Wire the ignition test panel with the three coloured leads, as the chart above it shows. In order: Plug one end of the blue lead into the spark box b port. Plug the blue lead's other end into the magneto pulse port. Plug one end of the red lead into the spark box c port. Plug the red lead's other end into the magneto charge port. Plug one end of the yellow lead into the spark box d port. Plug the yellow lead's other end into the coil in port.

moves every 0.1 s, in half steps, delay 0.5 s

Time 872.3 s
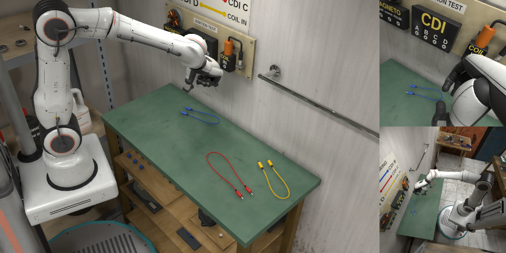C539 R500707567475595518564502576012t524543655i525590657m509562605r486557594l470556584e415601491

R499582575497488500500
R496570562499490498500
R492552542500494497500
R490538528502496499500
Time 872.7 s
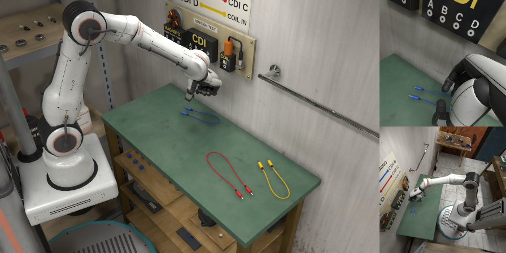C539 R499730585473595515559504581008t524545654i525587656m509561605r486557593l470555584e431609505

R494516511
hold
R502496499
hold
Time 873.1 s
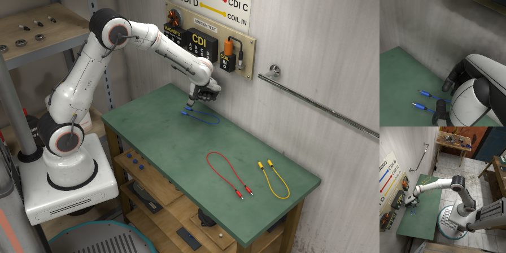C539 R499748600471595508551508586009t524545655i525589656m509561605r486557594l470556585e441620517

hold
hold
R499496496
hold
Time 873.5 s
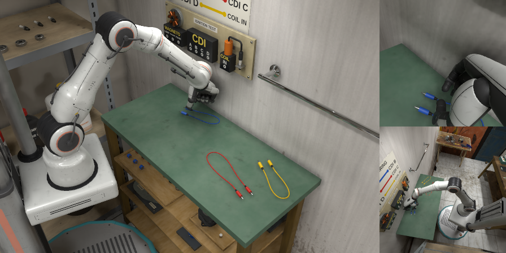C539 R497751603471595509550508586009t524545655i525589656m509561605r486557594l470556585e442621518

R500496497
hold
hold
hold
R485506508
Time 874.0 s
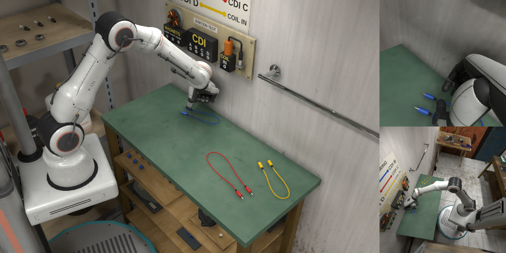C539 R498751602471595509550507586009t524545655i525589656m509561605r486557594l470556585e442621518

R475516517
R475524520
R482524516
R492524509
R500522506502500499500
R504516505
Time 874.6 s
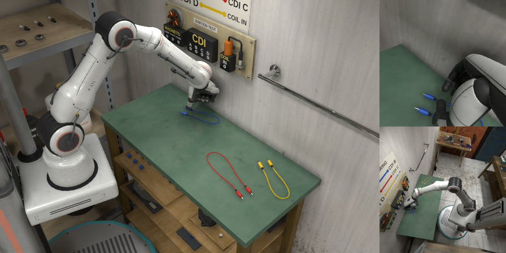C539 R496752604471595509550507586009t524545655i525589656m509561605r486557594l470556585e441622519

R503510503
R501504502
R500500500
hold
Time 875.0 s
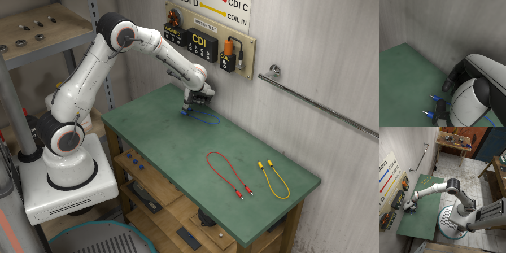C539 R493758607471595509550507586009t524545655i525589656m509561605r486557594l470556585e443624522

hold
R497494497
R499492496
hold
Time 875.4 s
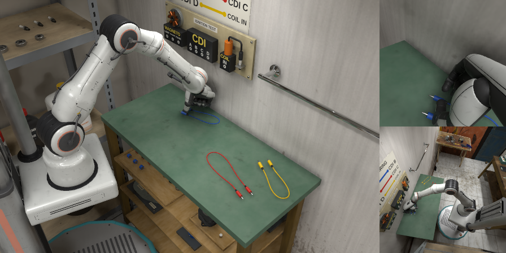C539 R494760608471595509550507586009t524545655i525589656m509561605r486557594l470556585e443626523

hold
R499496498
hold
Rt500503500i500498500
Rt500505500i500495500
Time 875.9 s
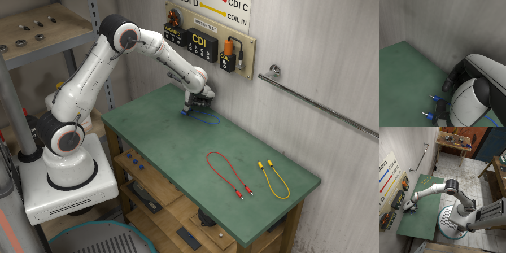C539 R494760608471595509550507586009t524545655i525589656m509561605r486557594l470556585e443625523

hold
Rt500503500i500495500
Rt500502500i501495500
Rt500502500i501495500
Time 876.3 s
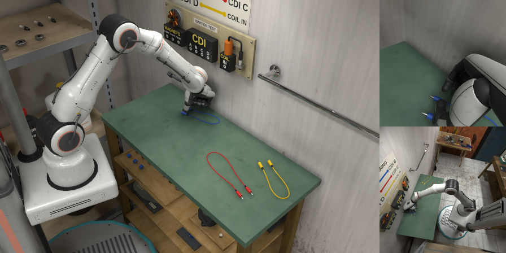C539 R494759608471595509550507586008t524545655i525588656m509561605r486557594l470556585e443625523

Rt500503500i501495500
Rt500504500i500495500
Rt500504500i500495500
Rt500504500i500495500
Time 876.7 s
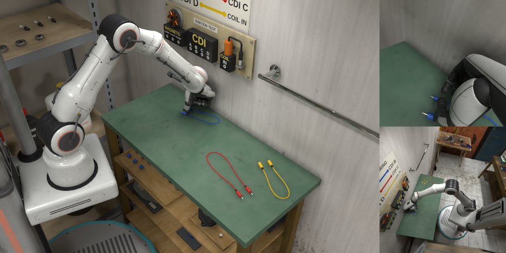C539 R494759608471595509550507586001t524550655i525583657m509561605r486557594l470556585e443625523

R499500498t500504500
Rt500504500
Rt500502498i500497498m500501499r500500499l501500499
Ri501496498m500500496r500501497l501501497
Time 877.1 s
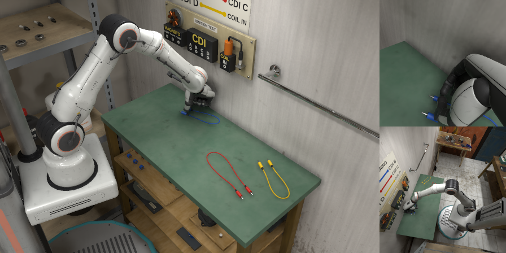C539 R494760608471595509550507586000t524554655i526577657m509561605r486557594l470556585e443625523

Rt501502498m500500495r500500496l501500496
Rt500502499m500500495r500500496l500500496
Rt500502499i500499499m500500498l500500498
Rt500497500i499505500m500500501r500500501l500500501
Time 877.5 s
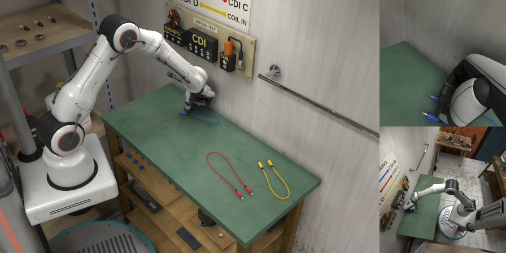C539 R494760608471595509550507586000t524557655i526575658m509561605r486557594l470556585e443625523

Rt500491501i498512500m500500503r500500503l500500502
Rt500489501i498513500m500499505l500500503
Rt500492500m500500503r500500503l500500503
Rt500496500m500500503
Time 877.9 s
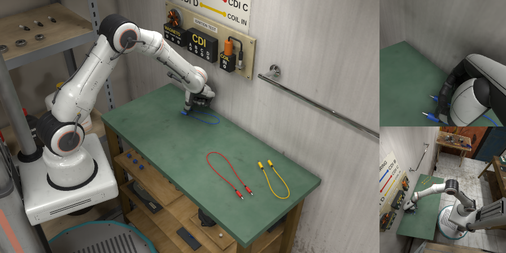C539 R494760608471595509550507586000t524556654i527574657m509562599r486557589l470556580e443625523

hold
Ri500501500
hold
hold
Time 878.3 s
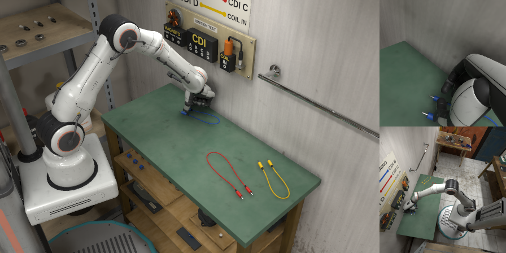C539 R494760608471595509550507586007t524546655i525587657m509561604r486557592l469556583e443625523

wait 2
R505482496
R509466492
R515458484
R517462477
R516468476
R511476479
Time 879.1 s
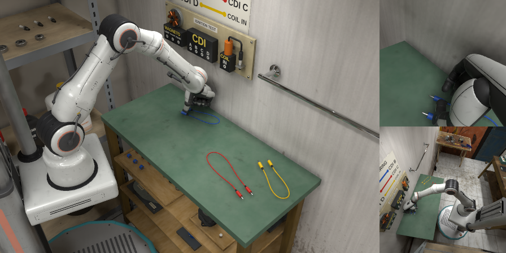C539 R494759608471595509550507586009t524545655i525589657m509561605r486557594l469556584e443625523

R505488488
hold
R499498498
hold
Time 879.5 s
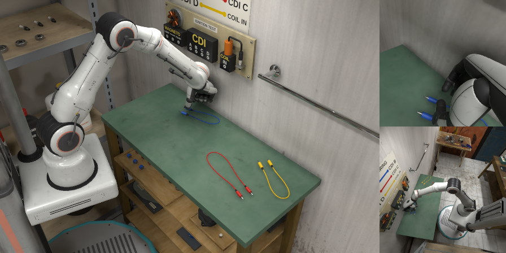C539 R497752605472595509550506586009t524545655i525588657m509561605r486557594l469556584e441621518

hold
hold
R487510506500498500500
R475520514
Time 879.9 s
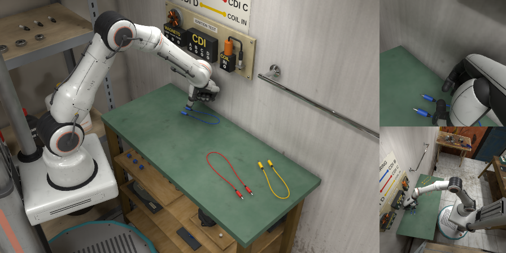C539 R498750603472595509550507586009t524545655i525589657m509561605r486557594l469556584e441621518

R473526515
R479526513500500500500
R488526508
R498522504
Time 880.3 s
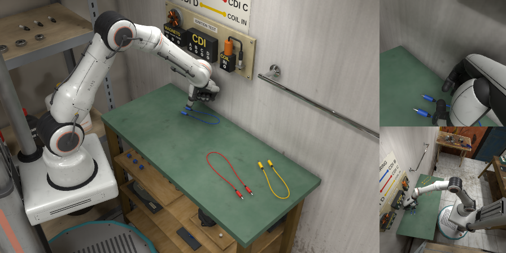C539 R497750604471595509549507587009t524545655i525589657m509561605r486557594l469556584e441621518

R504516505
R504512505
hold
hold
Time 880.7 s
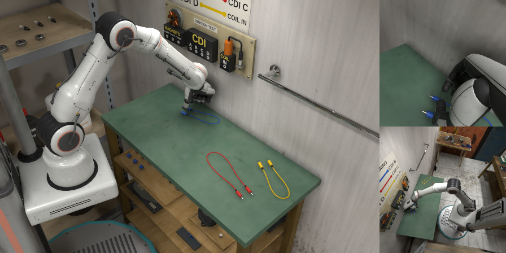C539 R493757607471595508549507587009t524545655i525589657m509561605r486557594l469556584e442623521

hold
hold
Rt500503500i500497500
Rt500506500i500495500
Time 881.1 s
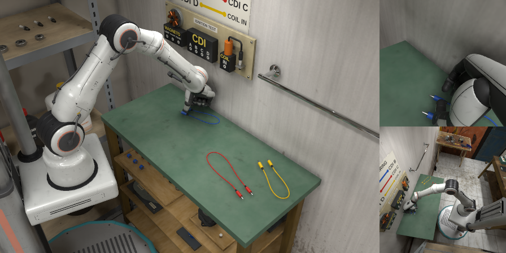C539 R494760608471595508549507587009t524545655i525589657m509561606r486557594l469556584e443625523

Ri501495500
Ri501494500
Rt500502500i501494500
Rt500503500i500494500
Rt500503500i500494500
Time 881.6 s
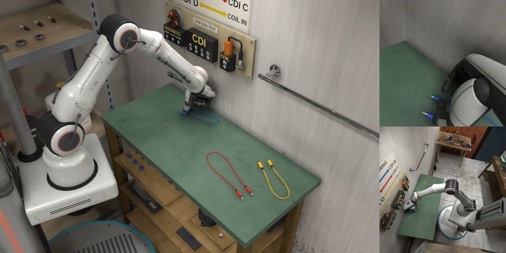C539 R494760608471595509549507587003t524549655i525585657m509561605r486557594l469556584e443625523

Rt500504500i501494500
R499500498t500504499
Rt500505499i500498499
R499500498
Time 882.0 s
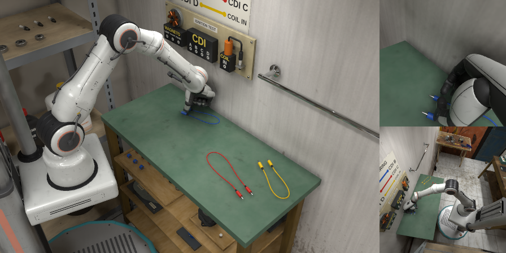C539 R494760608471595509549507587000t524552655i526579657m509561605r486557594l469556584e443625523

R500500497t500500499i500498499
Rt501500499i501496498m500500497r499501497l501500497
Rt500500499m500500495r500500496l501500496
Rr500500496
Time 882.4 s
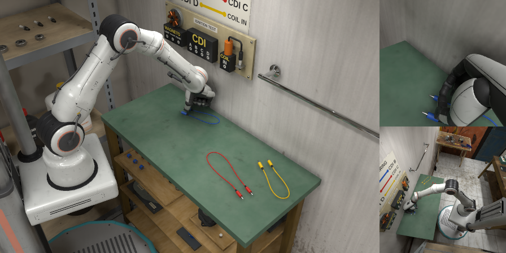C539 R494760608471595509549507587000t524556655i527574657m509561605r486557594l469556584e443625523

Ri500498499m500500496r500501496l500501497
Rt500501500i500499499r500501498
Rt500497500i499505500m499500501r500500501l500500501
Rt500491501i499512500m499500503r500500503l501498504
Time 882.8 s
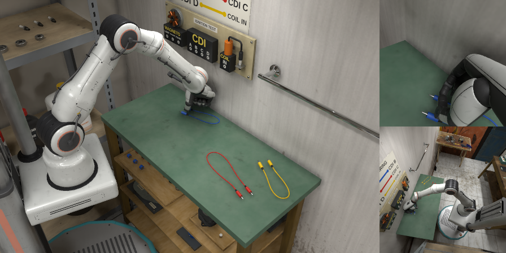C539 R494760608471595509549507587000t525556654i527573657m509561603r486557591l470556582e443626523

Rt500490501i498514500r499501505
Rt500490501m500500503r500500503l500500503
Rt500493501m500500503r500500503l500500502
Rt500498500m500500503
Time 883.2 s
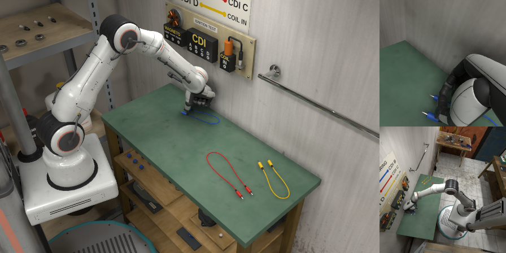C539 R494760608471595509549507587000t525555654i527574656m509561599r486557588l470557580e443626523

R499498498t500501500
hold
hold
hold
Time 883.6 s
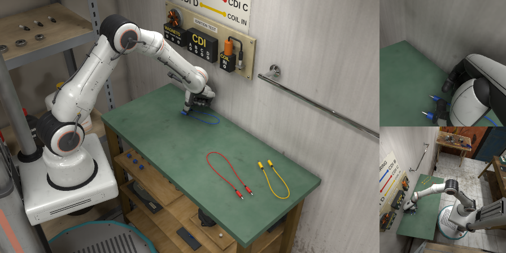C539 R494760608471595508549507587010t525544655i525588656m509561604r486557593l470556584e443626523

R505480496
R510464494
R515458484
R518462479
R517468477
R513476481
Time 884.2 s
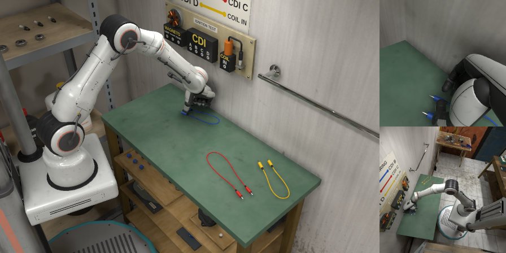C539 R494760608471595508549507587010t525544655i525589656m509561605r486557594l470555585e443625523

R507484486
hold
R499498498
hold
